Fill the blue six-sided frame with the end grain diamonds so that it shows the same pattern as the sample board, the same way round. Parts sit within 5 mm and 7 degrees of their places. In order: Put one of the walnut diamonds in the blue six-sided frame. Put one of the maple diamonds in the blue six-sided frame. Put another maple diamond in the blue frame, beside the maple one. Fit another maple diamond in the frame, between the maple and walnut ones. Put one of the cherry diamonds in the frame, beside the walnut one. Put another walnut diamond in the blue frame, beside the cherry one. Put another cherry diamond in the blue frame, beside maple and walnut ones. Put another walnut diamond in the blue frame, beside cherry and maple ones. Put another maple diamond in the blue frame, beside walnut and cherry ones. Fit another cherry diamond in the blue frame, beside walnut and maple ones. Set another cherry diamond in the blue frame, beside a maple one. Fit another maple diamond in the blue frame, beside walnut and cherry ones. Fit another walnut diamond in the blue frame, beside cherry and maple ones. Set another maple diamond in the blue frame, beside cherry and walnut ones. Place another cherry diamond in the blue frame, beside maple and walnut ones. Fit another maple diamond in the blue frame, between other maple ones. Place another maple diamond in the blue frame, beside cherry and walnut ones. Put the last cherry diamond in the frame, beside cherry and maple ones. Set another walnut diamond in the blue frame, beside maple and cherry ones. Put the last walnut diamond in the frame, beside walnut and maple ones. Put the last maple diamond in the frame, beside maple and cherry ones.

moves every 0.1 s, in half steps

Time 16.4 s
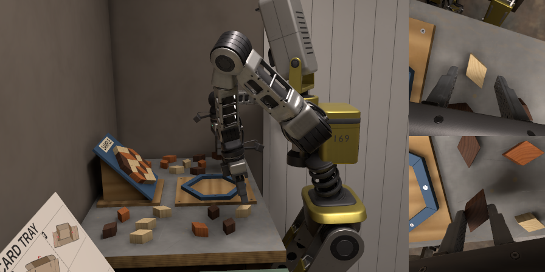C512 R512607657500600500488500599032e568557703 L526615552520598502507501400054e514503508

R499496414500508500500e425502487
R497502415500510500500e417500478
R499506416500510500500
R498510422498508500500
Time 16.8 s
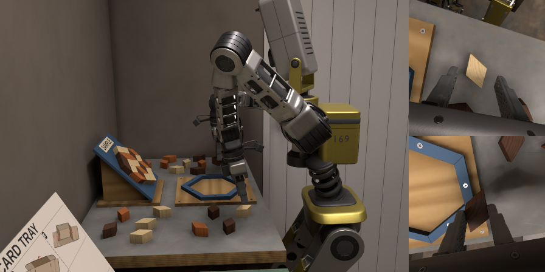C512 R512608636499600501495499600032e550558699 L526615552520598502507501400054e514503508

R499512434498506500500
R500510455498504500500
R500506471500504500500
R501502487500502500500
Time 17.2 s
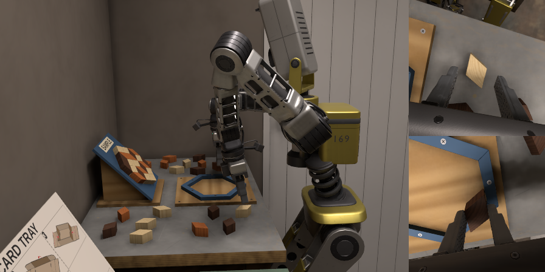C512 R511610628499600501499499600032e539560694 L526615552520598502507501400054e514503508

hold
R500500500
hold
hold
R498508500498498500500
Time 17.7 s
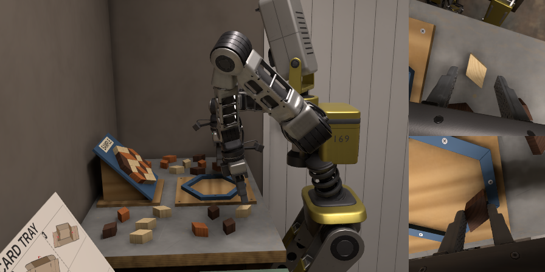C512 R511610627499600500498500600032e539560694 L526615552520598502507501400054e514503508

R498516500498496500500
R500522500
R500528500
R500530500
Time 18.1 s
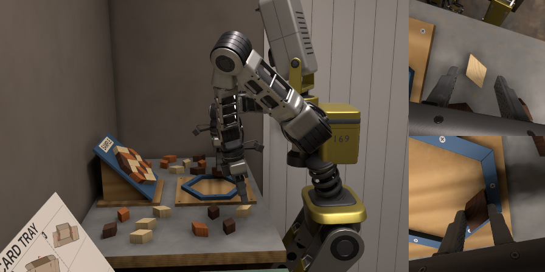C512 R511615627499600500497500600032e539562694 L526615552520598502507501400054e514503508

R502530501
R503522503
R503514503
hold
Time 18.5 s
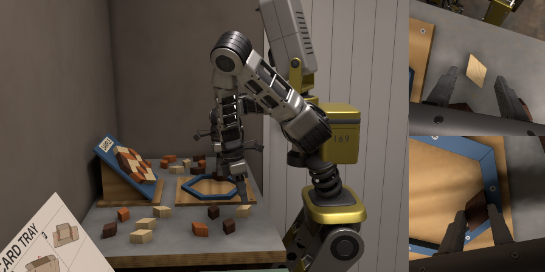C512 R512620628499600500497500600032e540564694 L526615552520598502507501400054e514503508

R500502500
hold
hold
R500500500500500500507
hold
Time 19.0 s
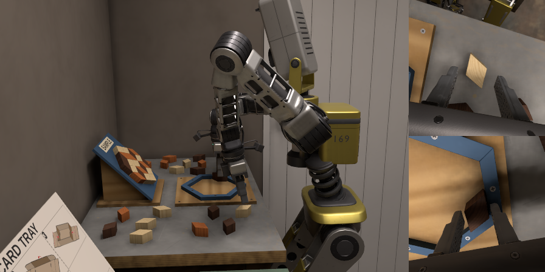C512 R512620628499600500497500600039e540564694 L526615552520598502507501400054e514503508

hold
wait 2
R500494500
R497484503500502500500
R484474512500506500500
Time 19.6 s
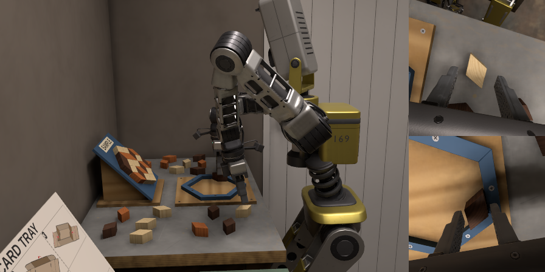C512 R511618628499600500497500600039e541564694 L526615552520598502507501400054e514503508

R470468523500512500515
R453474538500518500500
R440482549500522500500
R432490553500526500500
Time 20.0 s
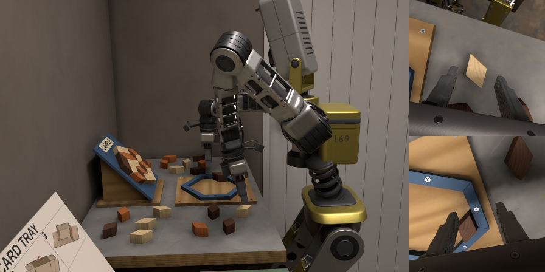C512 R500612637499600500513500599054e543561696 L526615552520598502507501400054e514503508

R431496555500528500500e498488499
R429500556500528500500
R427502556500528500500
R429506556502526500500
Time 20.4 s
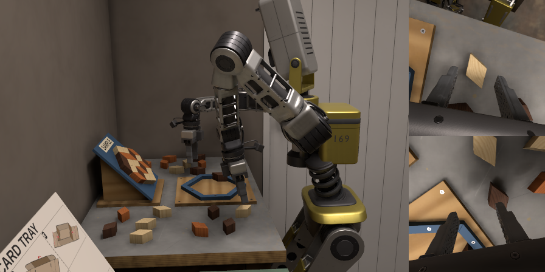C512 R484612650500600499534501594054e541560695 L526615552520598502507501400054e514503508

R431510555502526500500
R438512549500524502500
R446512543500522502500
R462510529500516500500
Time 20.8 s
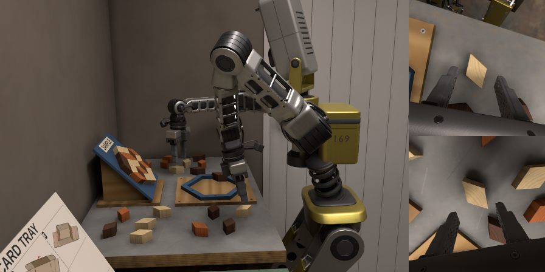C512 R471615661500600499550500587054e537561692 L526615552520598502507501400054e514503508

R477508518500508500500
R490504509
hold
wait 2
R500502498
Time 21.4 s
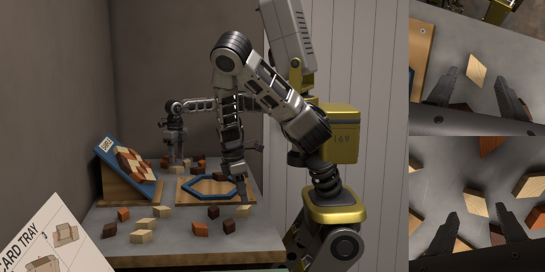C512 R469616662500600499552500586054e535561691 L526615552520598502507501400054e514503508

R498508499502502501500
R498516499
R500520500
R500522500
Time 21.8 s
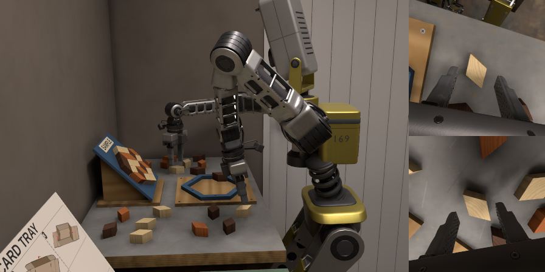C512 R469618662500600501553500585054e535562691 L526615552520598502507501400054e514503508

R500524500
R500518500
R500510500
hold
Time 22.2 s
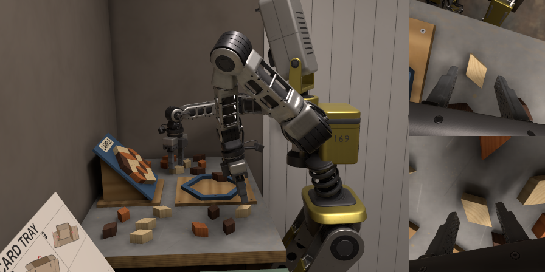C512 R469622662500600501553500585054e535564691 L526615552520598502507501400054e514503508

hold
R500500500
hold
R500500500500500500475
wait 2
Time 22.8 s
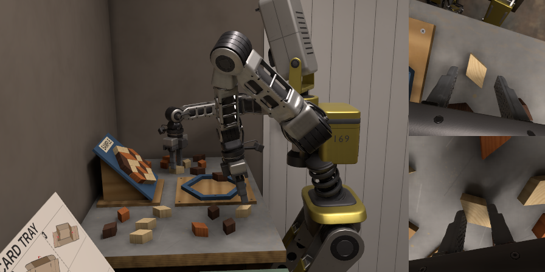C512 R469623662500600501553500585032e535564691 L526615552520598502507501400054e514503508

hold
R500498500
R500492500
R500480500
R502464500
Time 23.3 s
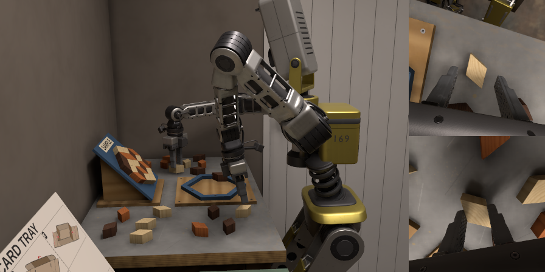C512 R469621662500600501552500585032e535563691 L526615552520598502507501400054e514503508

R503452497500504500500
R510452489500516500500
R518458481500526500500
R529470473500532500500
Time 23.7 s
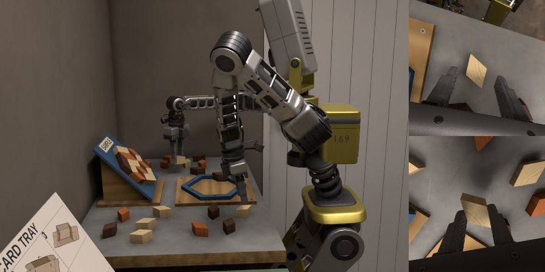C512 R470611660499600501559500580032e536560692 L526615552520598502507501400054e514503508

R537482465500534500500
R543490457498534500500
R547492454498534499500
R548494452500534498500
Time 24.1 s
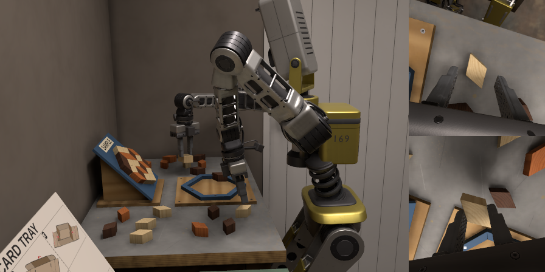C512 R480607651499600500580501560032e538559693 L526615552520598502507501400054e514503508

R548496452500534500500
R550496451500534500500e500494500
R551498453500534498500e498494499
R548498452498534499500e495498497
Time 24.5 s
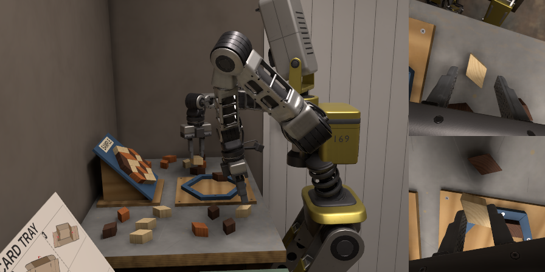C512 R491606640499600501593500537032e538559694 L526615552520598502507501400054e514503508

R548500452498534500500
R548500452500534500500
R548500452500534498500
R548502452500534498500
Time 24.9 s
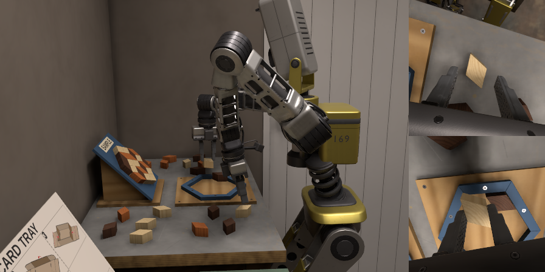C512 R502606629500600501599500512032e536559692 L526615552520598502507501400054e514503508

R550504451500534500500
R550506451500536500500
R548506452500536498500
R547506454500534498500
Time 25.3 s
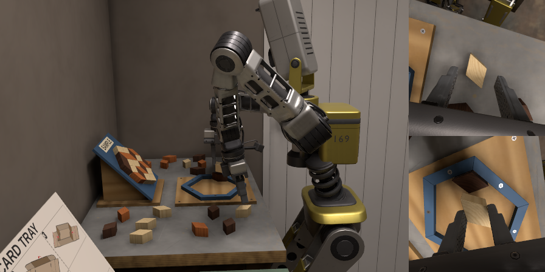C512 R512607619500600501599500488032e529560687 L526615552520598502507501400054e514503508

R545508457500534500500
R540508462500534500500
R532506470498534500500
R520504479498528500500
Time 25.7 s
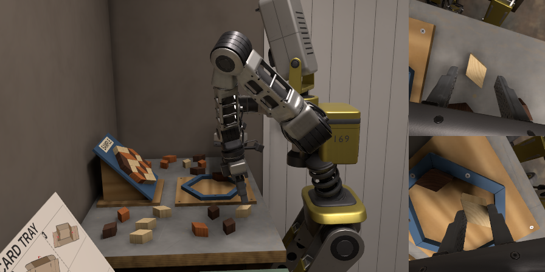C512 R522609609500600501592500460032e523561681 L526615552520598502507501400054e514503508

R511502487500518500500
R507500494500510498500
hold
R500500500500500500500
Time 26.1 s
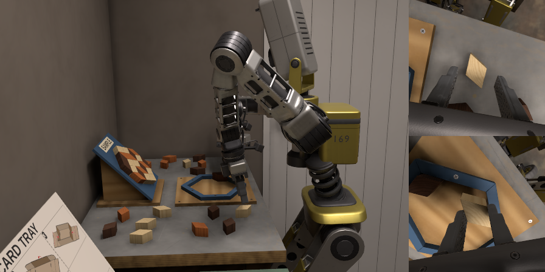C512 R523609608501600500588500452032e521562679 L526615552520598502507501400054e514503508

hold
L500500500500500498500
R499508502 L500504500
R500516502499502502500e506500507 L498508500
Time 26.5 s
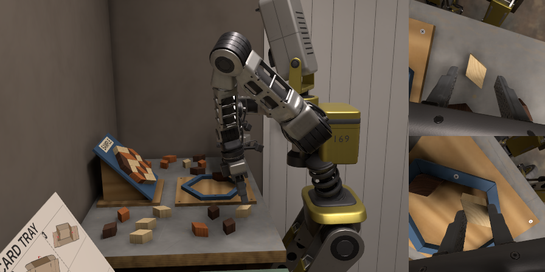C512 R523610608500600501588500452032e521562679 L526615552521598502507500400054e514504508

R500522502e507508503 L498514500498500500500
R500526500e502514501 L500520500e482516510
R502532500 L500524500e480524503
R502530500 L500524500e484520504
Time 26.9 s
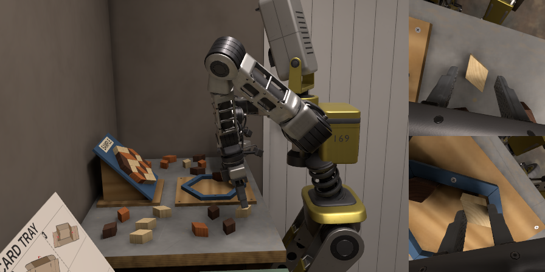C512 R523615608499600500587501451032e522565680 L526619552521598501507499400054e510507510

R504522501 L500518500e486516503
R504514501 L500510500
R502508501
L500502500
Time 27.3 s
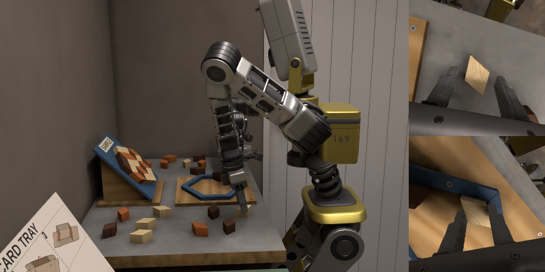C512 R524620608499600500587501451032e523567680 L526622552521598501507499400054e508509511

hold
R500500500
R500500500502500500510 L500500500500500500475
R500500500502500500507
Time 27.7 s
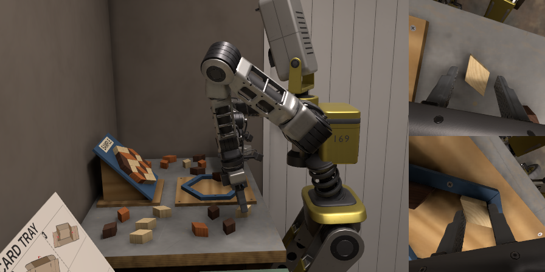C512 R524620608499600500587501451042e523567680 L526622552521598501507499400049e508509511

R500500500500500500500
hold
L500498500
R500494500 L500490500e500502482
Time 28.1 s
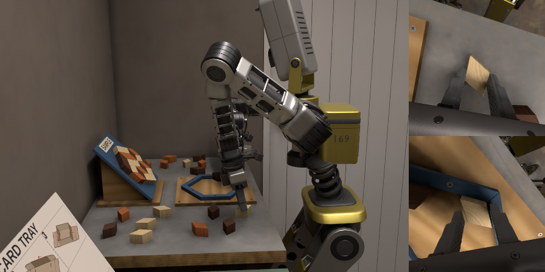C512 R524620608499600500587501451039e523567680 L526622552521598501507499400032e508509511

R499486504500498498500 L500480500502500500500e503504467
R493476516500494498500 L500466502e510500457
R489470531500490500515 L499452504500498500500
R483476549500486500500 L497448515500492500500
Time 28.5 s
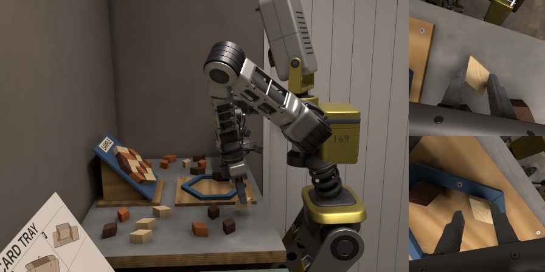C512 R523615612500600500589500455044e526563684 L526615553521598502508500400032e511509502

R478486565500482500500 L496454526500484500500
R477490577500478500500 L495468538500476500500
R481492587500476500500 L493482549500472498500
R484496590500476500500 L490490556500468498500
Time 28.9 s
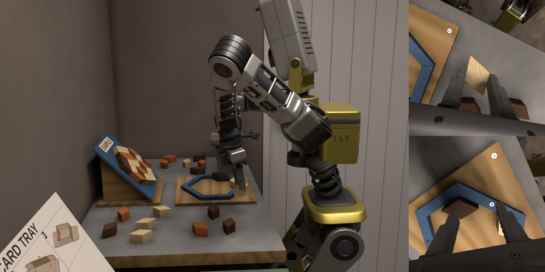C512 R518612628500600500595500470054e543560696 L525607561521598505524500403032e513506504

R490498591502476500500 L490492556500466500500e501486549
R496498589502476500500 L490494556500466502500e505484550
R502500590500476500500 L490498556502466500500e503490549
R508502588500476500500 L490500556502466500500e503494547
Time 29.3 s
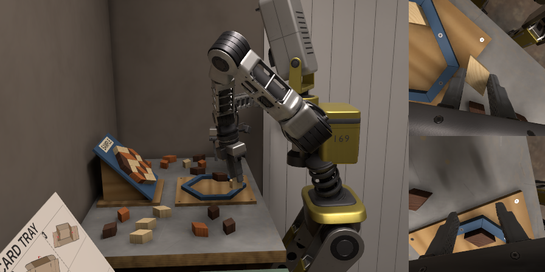C512 R518612649501600500599499488054e565557703 L523606573519598510549500413032e513503515

R512504588502478501500 L490500556500466500500e505494548
R518506588502476501500 L490502556500466500500
R524508587500476500500 L490504554500466500500
R530508583500476500500 L490506554502466501500
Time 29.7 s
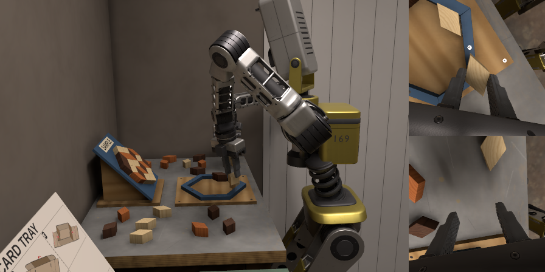C512 R522613668500600500600500505054e585555703 L521607586515598514570499429032e515502526

R533508581502476500500 L490508554502466501500
R532508568502478500500 L491508549500470500500
R527508555500482500500e544498488 L492508543500476500500
R519506537500488500500 L494506528500482500500
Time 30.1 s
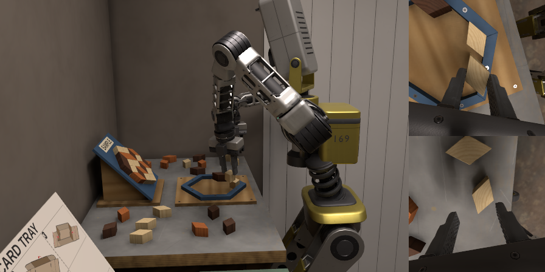C512 R529615683500600500598500521054e599552700 L519609597511598518585500447032e517503537

R511504522502492500500 L495504515500488500500
R506502509 L497502507
R502500501500500500500
L500500500
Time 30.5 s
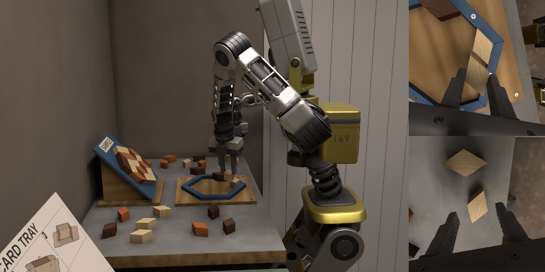C512 R530615686500600501597500525054e601552699 L518609599510598518587500452032e518503539

hold
hold
R498504500 L500508500
R498508500 L501518498
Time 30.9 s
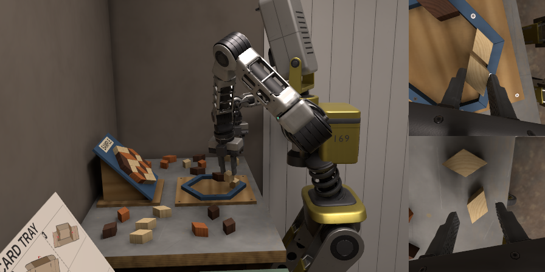C512 R530616686500600501597500525054e601552700 L518610599510598518587500451032e517503540

R500516500 L500524498
R500522500 L500528500
R500524500500502500500 L502532501
R500522500 L502530501
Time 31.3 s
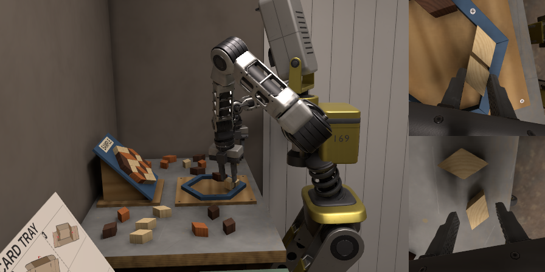C512 R530621686500600500597500524054e600552700 L519617599510598518587500451032e516506543

R500516500 L505522503
R500510500 L505514503
R500506500
L500502500
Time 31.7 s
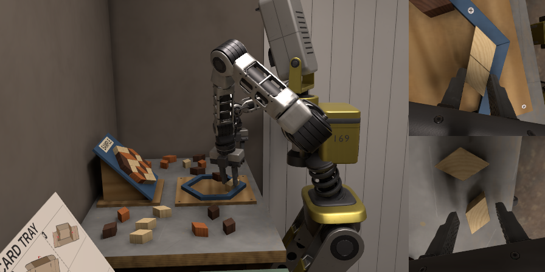C512 R530623686500600500597500524054e599552700 L519620599510598518587500451032e516508546

hold
hold
R500500500500500500475 L500500500500500500507
hold
hold
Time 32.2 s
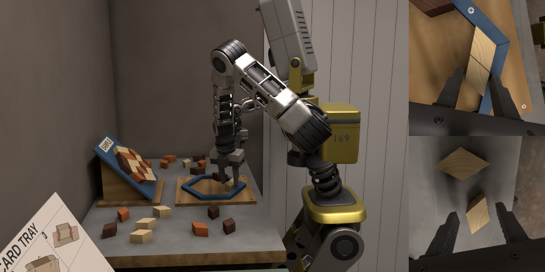C512 R530623686500600500597500524054e599552700 L519620599510598518587500451039e516508546

hold
hold
hold
R500494500 L500496498
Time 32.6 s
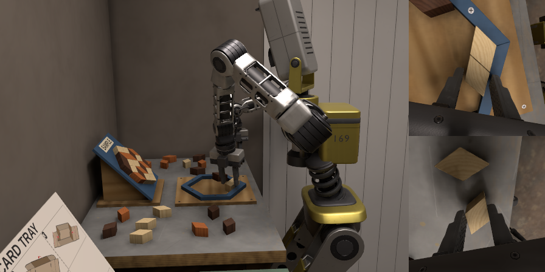C512 R530623686500600500597500524032e599552700 L519619599510598518587500451039e516508546

R500486500 L500490498
R500474498 L500480490
R499458496 L500472473500502500500
R496448484500498500500 L497472453500506500515
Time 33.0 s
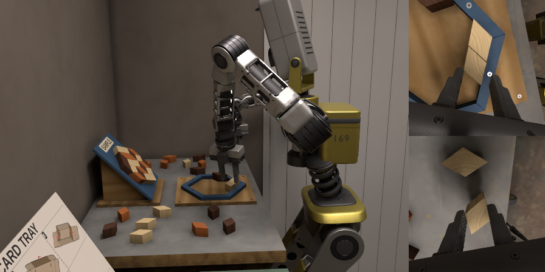C512 R530615686500600501597500524032e601552700 L519615595510598518587500450039e516505541

R494450464500494500500 L497480433498508500500
R489462443500492500500 L494488421498510500500
R486474423500492500500 L493492415500510500500
R483484409500490498500 L494496413500510500500
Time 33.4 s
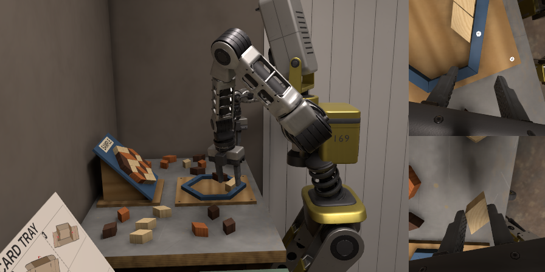C512 R528608671500600501595500530032e595553701 L518612577511598517583500444054e516501526

R482492404498488499500 L496498413500510500500
R482496404498488500500 L494498413500510500500
R484498403500488500500 L494500413498510500500
R481500402500488500500 L494504413498510500500e509516407
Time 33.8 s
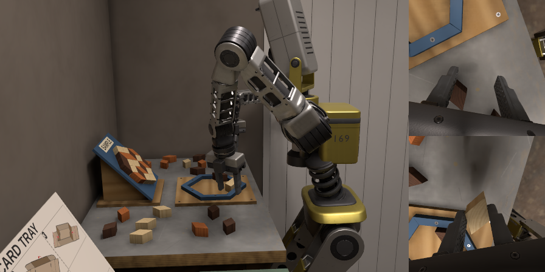C512 R523607650500600500592500539032e574556704 L516612558512598517578501438054e517501507

R481502402500488500500e377510481 L494506413498510499500e504546374
R481504402500488500500 L494506411498510499500e509572352
R481506402498488500500 L494508411500510500500e528586354
R485508409498488500500 L495510417498510500500e542588373
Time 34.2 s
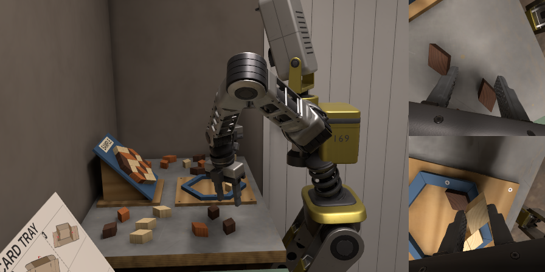C512 R519608628500600500588500547032e546558697 L515613538514598516573501432054e520515476

R487510419500490500500 L495512427498508500500e549582400
R487508437500492500500 L495510444498506500500e543564430
R492506459 L497506462498504500500e530540460
R497504478498498500500 L499502480e516520482
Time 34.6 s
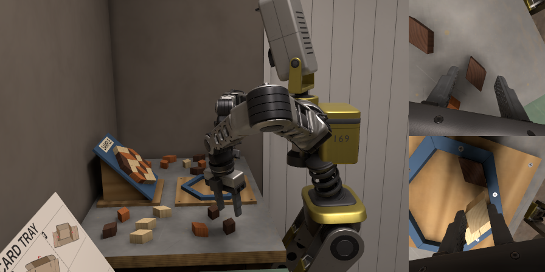C512 R517609616500600501586500551032e529560687 L514615527515598515570500429054e529529459

L498500492498502500500e505508495
hold
hold
hold
R498508500
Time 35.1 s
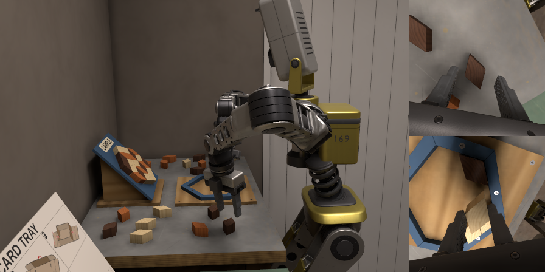C512 R517610615500600500586500552032e528560686 L514615527515598514570500428054e530530458

R498516500
R499524502
R500528502
R502530501
